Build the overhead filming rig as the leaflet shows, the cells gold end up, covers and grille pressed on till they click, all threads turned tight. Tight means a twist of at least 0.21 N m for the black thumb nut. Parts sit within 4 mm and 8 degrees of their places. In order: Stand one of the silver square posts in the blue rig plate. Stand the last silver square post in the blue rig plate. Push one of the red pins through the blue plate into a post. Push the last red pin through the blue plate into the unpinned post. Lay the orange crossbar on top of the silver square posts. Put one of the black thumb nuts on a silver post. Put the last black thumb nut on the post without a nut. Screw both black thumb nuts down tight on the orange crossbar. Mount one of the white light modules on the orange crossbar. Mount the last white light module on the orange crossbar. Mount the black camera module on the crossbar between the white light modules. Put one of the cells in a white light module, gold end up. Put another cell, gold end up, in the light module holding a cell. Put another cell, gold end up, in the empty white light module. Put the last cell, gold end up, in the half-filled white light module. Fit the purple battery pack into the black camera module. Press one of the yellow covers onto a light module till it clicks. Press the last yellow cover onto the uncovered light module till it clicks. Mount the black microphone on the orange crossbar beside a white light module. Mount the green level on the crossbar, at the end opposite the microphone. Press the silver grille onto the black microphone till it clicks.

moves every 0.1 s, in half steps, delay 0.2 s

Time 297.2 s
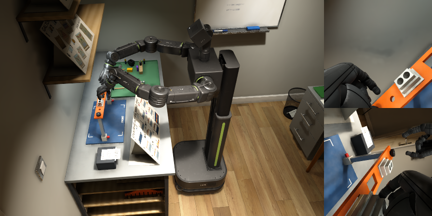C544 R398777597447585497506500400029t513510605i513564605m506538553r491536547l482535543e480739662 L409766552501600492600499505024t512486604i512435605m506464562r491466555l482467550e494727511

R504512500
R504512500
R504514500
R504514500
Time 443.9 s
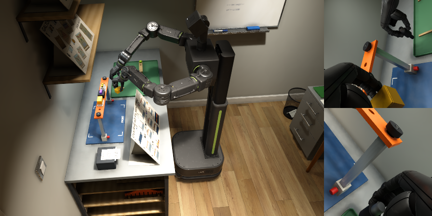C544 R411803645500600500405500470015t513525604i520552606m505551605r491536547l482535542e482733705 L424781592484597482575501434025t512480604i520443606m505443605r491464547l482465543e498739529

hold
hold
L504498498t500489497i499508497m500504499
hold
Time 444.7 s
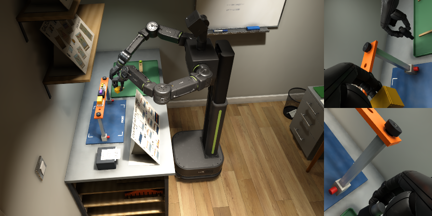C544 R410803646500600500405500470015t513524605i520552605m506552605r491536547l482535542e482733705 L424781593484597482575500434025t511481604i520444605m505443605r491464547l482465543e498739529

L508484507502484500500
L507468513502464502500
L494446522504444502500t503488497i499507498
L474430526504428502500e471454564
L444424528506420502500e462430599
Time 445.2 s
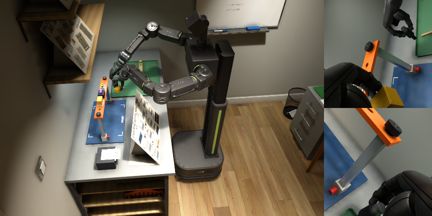C544 R410803646500600500405500470015t513524605i520552605m506552605r491536547l482535542e482733705 L424780593485597481580501440025t511481604i520444605m505443605r491464547l482465543e498738529

L416424523504418504500e460422629
L396440518504426504500e461442643
L389458511502438506500
L399484506502454506500
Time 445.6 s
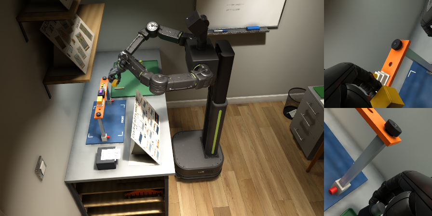C544 R410803646500600500405500470015t513524605i520552605m506552605r491536547l482535542e482733705 L417769597493598480597502476025t512480604i520444605m505443605r491464547l482465543e492729542

L420508502500470504500
L450526498500484504500
L476532496
L492526495
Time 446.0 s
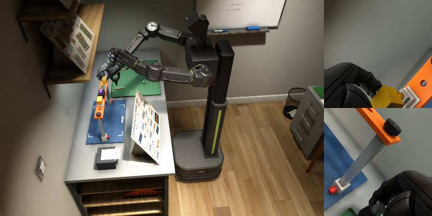C544 R410803646500600500405500470015t513524605i520552605m506552605r491536547l482535542e482733705 L401765599498598479600503505025t512480604i520444605m505443605r491464547l482465543e487727564

L500514496
hold
hold
hold
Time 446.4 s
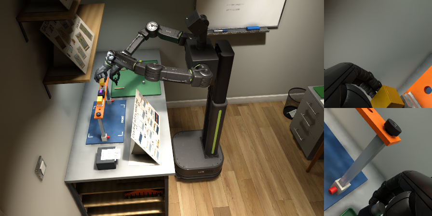C544 R410803646500600500405500470015t513524605i520552605m506552605r491536547l482535542e482733705 L397769598498598479600504508025t512480604i520444605m505443605r491464547l482465543e486730568

hold
L500502496494500498500
L498504496488500495500
L500508498
L502512500
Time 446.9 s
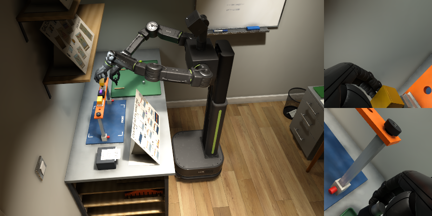C544 R410803646500600500405500470015t513524605i520552605m506552605r491536547l482535542e482733705 L397769598497598478600504508025t512480604i520444605m505443605r491464547l482465543e486730568

L504514498
L504514496498500500500
L504514496
L504512498
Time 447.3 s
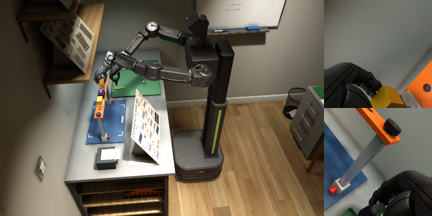C544 R410803646500600500405500470015t513524605i520552605m506552605r491536547l482535542e482733705 L397771598499597474600503508025t512480604i520444605m505443605r491464547l482465543e486732571

hold
L504506500
L504506498t501489498
L504510498
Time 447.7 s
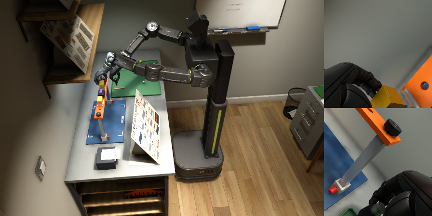C544 R410803646500600500405500470015t513524605i520552605m506552605r491536547l482535542e482733705 L397773598500596473600503508025t512480604i520444605m505443605r491464547l482465543e485733571

L504512498
Rm500498500 L504514498
L504512498
hold
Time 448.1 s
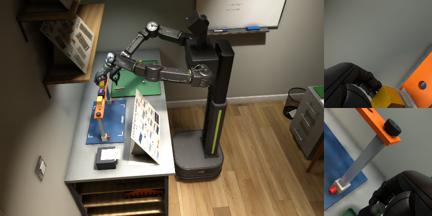C544 R410803646500600500405500470015t513524605i520552605m506552605r491536547l482535542e482733705 L397775598500596473600503508025t512481604i520444605m505443605r491464547l482465543e485733571

hold
hold
L504506498t502486497i499508498m500506499
L504510498t503480494i499511497m500509497
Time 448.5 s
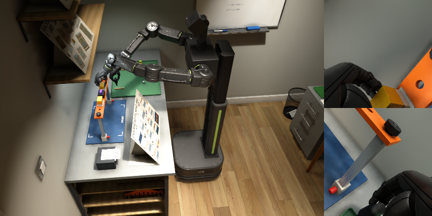C544 R410803646500600500405500470015t513524605i520552605m506552606r491536547l482535542e482733705 L397776598500596473600503508025t512481604i520444605m505443605r491464547l482465543e485734571

L504514498t503479494
L504518498i499512497
L502522498
L502526498
hold
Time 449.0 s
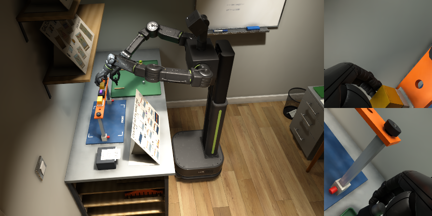C544 R411803646500600500405500470015t513524605i520552605m506552606r491536547l482535542e482733705 L397777598499596473600503508024t512480604i520444605m505443605r491464547l482465543e485735571

Li498511497m500510497
L502514498
L502506498
L502498498
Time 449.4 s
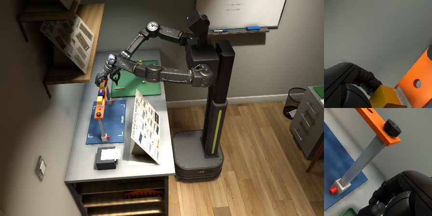C544 R411803646500600500405500470015t513524605i520552605m506552606r491536547l482535542e482734704 L397778598499596473600503508023t510480604i520444605m505443605r491464547l482465543e485735571

L502492498
hold
L504494498
hold
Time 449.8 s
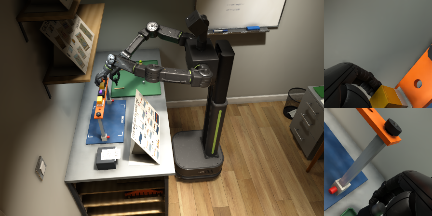C544 R410804646500600500405500470015t513524605i520552605m506552606r491536547l482535542e482734705 L397777598500596473600503508024t511480604i520444605m506443605r491464547l482465543e485735571

hold
hold
Lt502479494
hold
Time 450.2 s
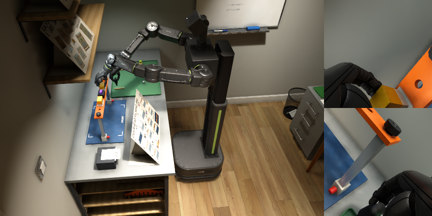C544 R410803646500600500405500470015t513524605i520552605m506552606r491536547l482535542e482733705 L397777598500596473600503508024t512480604i520444605m506444605r491464547l482465543e485735571

hold
L506498496
hold
hold
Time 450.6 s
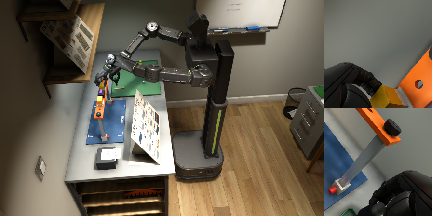C544 R410803646500600500405500470015t513524605i520552605m506552606r491536547l482535542e482733705 L397777598500596473600503508024t511480604i520444605m506443605r491464547l482465543e485735571

hold
hold
L504498498500502500500t501489498i499505499m499505498
Rm500496498 Lt501500500i500501500m500501500
Lt500501500i500499500m500499500
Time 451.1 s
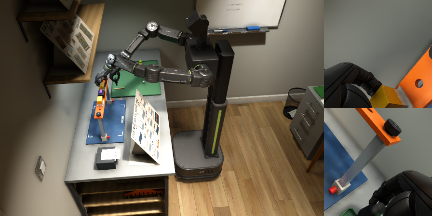C544 R410803646500600500405500470015t513524605i520552605m506552606r491536547l482535542e482733705 L397777598500596473600503508024t511480604i520444605m506443605r491464547l482465543e485735570

Lt500501500i500498500m500498500
L506496498t500501500i500498500m500498500
Rm500497499 L506492500t500502500i500497500m500497500
L506482502t500506500i500493500m500494500r500502502l500500501
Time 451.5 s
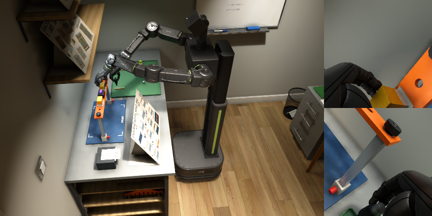C544 R410803646500600500405500470015t513524605i520552605m506551605r491536547l482535542e482733705 L397777598499596473600503507028t511483604i521442606m506442606r491464547l482465543e485735570

L504470506t501504500r500502503l500502505
L503460510t501502500r500502504
L505452510r500500505l500500502e504476528
L508446503r500500504l501500501
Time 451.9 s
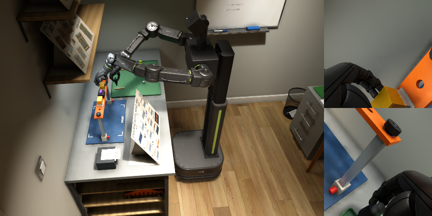C544 R410803646500600500405500470015t513524605i520552605m506552605r491536547l482535542e482733705 L397775598500596473600502507038t512487604i521436606m506436606r491466549l482466545e485734571

R504494496 L513442487i499500500l501500501
R513480483 L524448456r500500502
R523460468 L532460422l500500501
R528434448 L541474391l500500502e523466383
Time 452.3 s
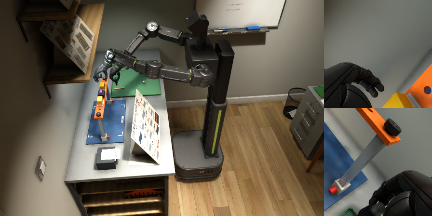C544 R410803646500600500405500470015t513524605i520552605m506552605r491536547l482535542e482733705 L397767599499596473600503507039t512487604i520435606m506435606r491466554l482467548e486729573

R527414434 L544486375e532468378
R520400425 L544496375e537476385
R508392420 L543500385e538488397
R496392419 L536500401e535496414
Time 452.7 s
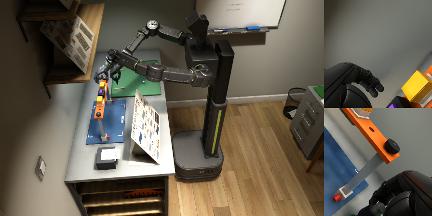C544 R413795640500600500405500470015t513524605i520552605m506552605r491536547l482535542e482729703 L402762586499596473600503507039t512487604i520435606m506435606r491466555l482467550e489723556

R484392419 L531498414500498498500
R470398419 L525496434
R456406420500500502500 L520494449
R442430427
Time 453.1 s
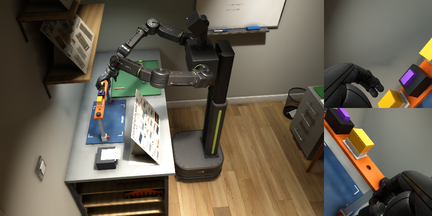C544 R413778627500600500405500470015t513524605i520552605m506552605r491536547l482535542e482722694 L408762569499596473600503507039t512487604i520435606m506435606r491466555l482467550e496721540

R431456436
R433490455 L504498496
R444516474
R465532489
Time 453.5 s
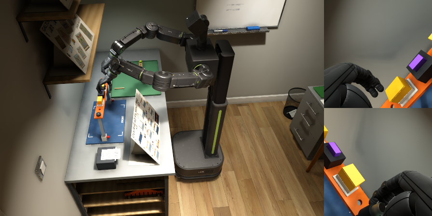C544 R405766615500600500405500470015t513524605i520552605m506552605r491536547l482535542e480722677 L410761562499596474600503508039t512487604i520435606m506435606r491466555l482467550e498721535

R482534499
R496526504
L504498502
hold
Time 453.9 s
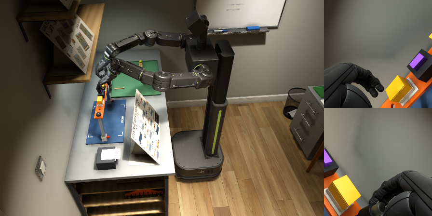C544 R397769611500600500405500470015t513524605i520552605m506552605r491536547l482535542e479729666 L410762562500596473600502508039t512487604i520435606m506435606r491466555l482467550e498721535

hold
hold
R504498502
hold
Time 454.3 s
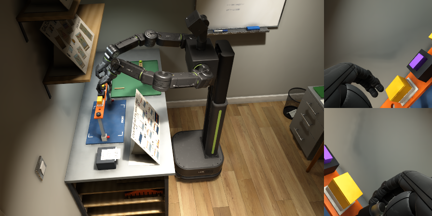C544 R397771611499600500405499470015t513524605i520552605m506552605r491536547l482535542e478730666 L410762562500596473600502508039t512487604i520435606m506435606r491466555l482467550e498721535

hold
L502498504
hold
L502498504
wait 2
R504500504502500500500
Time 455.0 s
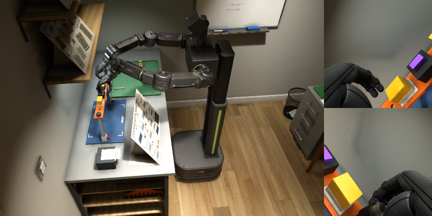C544 R397771611499600500405499470015t513524605i520552605m506552605r491536547l482535542e478730666 L410762562500596473600502508039t512487604i520435606m506435606r491466555l482467550e498721535

R504502506504500502500
R504504506506500502500
R504504506
R504504504502500500500
R504504502
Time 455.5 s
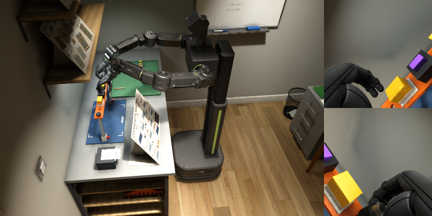C544 R396772611499600502405499470015t513524605i520552605m506552605r491536547l482535542e478730666 L410762562500596473600502508039t512487604i520435606m506435606r491466555l482467550e498721535

R504506502
R504506502
R504508502
R506506502
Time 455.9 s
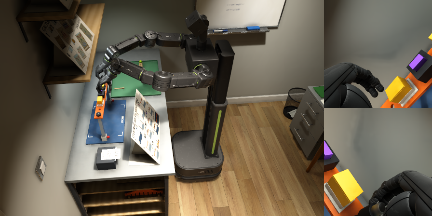C544 R396773611499600503405500470015t513524605i520552605m506552605r491536547l482535542e478730665 L410762562500596473600502508039t512487604i520435606m506435606r491466555l482467550e498721535

R506504502
hold
R504500502
hold
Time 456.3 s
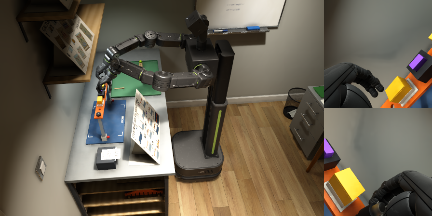C544 R396774611499600503405500470015t513524605i520552605m506552605r491536547l482535542e478730666 L410762562500596473600502508039t512487604i520435606m506435606r491466555l482467550e498721535

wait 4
R506498504
hold
R506498504
hold
hold
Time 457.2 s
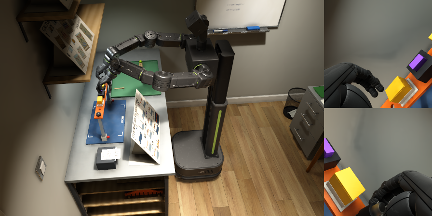C544 R396774612499600503405500470015t513524605i520552605m506552605r491536547l482535542e478731666 L410762562500596473600502508039t512487604i520435606m506435606r491466555l482467550e498721535

hold
R504504502
R504510500498500500500
R504518500
R504522502e498510494
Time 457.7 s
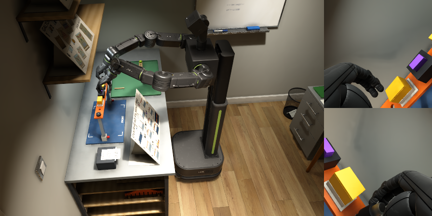C544 R396774612499600503405500470015t513524605i520552605m506552605r491536547l482535542e478731666 L410762562500596473600502508039t512487604i520435606m506435606r491466555l482467550e498721535

R504520502
R504516502
hold
hold
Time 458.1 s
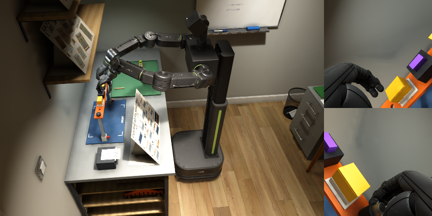C544 R396778611499600502405500470015t513524605i520552605m506552605r491536547l482535542e478732666 L410762562500596473600502508039t512487604i520435606m506435606r491466555l482467550e498722535

hold
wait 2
Rt501510498i498492498m500498500
R506500502500502502500t500504499i499497499m500499500
Rt500499500i500501500m500501500
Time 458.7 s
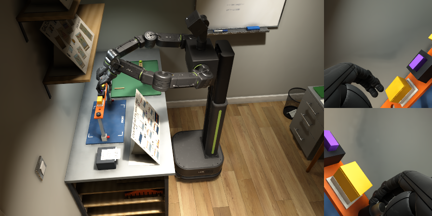C544 R396779611499600502405499470015t513524605i520552605m506552605r491536547l482535542e478732666 L410762562500596473600502508039t512487604i520435606m506435606r491466555l482467550e498722535

R504498504500500500500t500499500i500501500
Rt500498500i500502500m500502500
R504494502t500498500i500502500m500503500
R506480500t500495500i500506500m500507500r500499501l500499501
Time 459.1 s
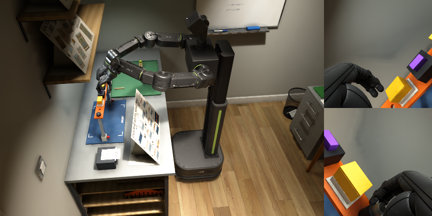C544 R396779611498600502405499470018t513522605i520554606m506553606r491536547l482535542e478732667 L410762562500596473600502508039t512487604i520435606m506435606r491466555l482467550e498722535

R506464500i500507500m500507500r500498503l501498502
R506452502r500499505l500499503
R508446503t500501500i500501500m500501500l501498504
R520438506t500497500i500503500m500504500r500500502l500499505
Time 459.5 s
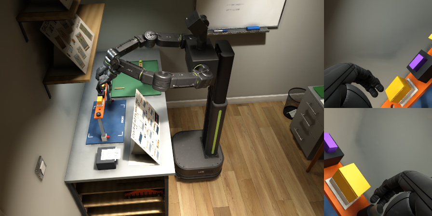C544 R396777611499600502405500470028t513518605i520559606m506559606r491534548l482534543e478731666 L410762562500596473600502508039t512487604i520435606m506435606r491466555l482467550e498722535

R537430509502500502500r500500502
R565424521504500502500e513430559
R588426535506500502500r500500502l501500501e523418584
R598464558510500503500e526428600
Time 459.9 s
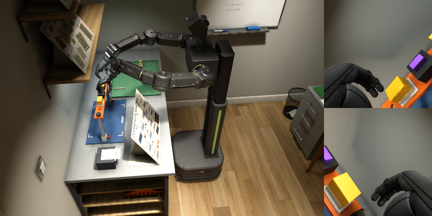C544 R398768612499600502405499470035t513516605i520563606m506564606r491534552l482533549e479726668 L410762562500596473600502508039t512487604i520435606m506435606r491466555l482467550e498722535

R594514576512500501500r500500502e526452604
R576566584514502501500
R554600584514502501500
R534622579514502501500
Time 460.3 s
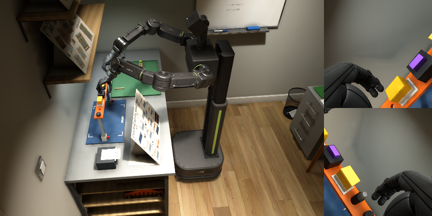C544 R412760619496600507405498470037t513515605i520564606m506565606r491534554l482533550e483714683 L410761562500596473600502508039t512487604i520435606m506435606r491466555l482467550e498722535

R518632572514500501500
R507636565512500501500e486550527
R497636560512500501500e483556515
R488634555510500503500
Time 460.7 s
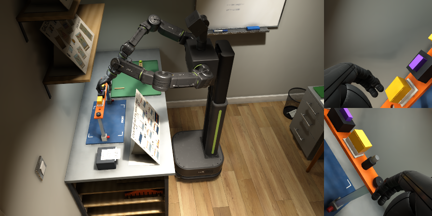C544 R418777632494599514404499471037t513515605i520564606m506565606r491534555l482533550e484716694 L410762562500596473600502508039t512487604i520435606m506435606r491466555l482467550e498722536

R482630549510500503500e477584506
R477616542508500503500e481584507
R477600536e482576497
R478580528506500502500
